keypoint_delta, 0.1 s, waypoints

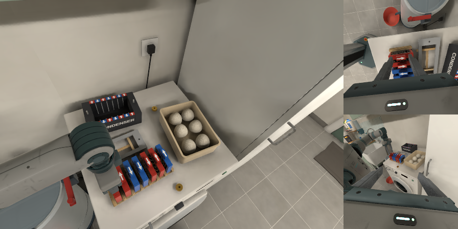R 570 359 143, -88 43 20, 36 34 87, 128. L -113 588 161, 0 100 0, -54 0 84, 56. Base. Camera 701, 11 79 60, 99 -14 0

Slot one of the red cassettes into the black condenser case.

R501500500499501501499500501 L500518500500500500500500500 B500500500
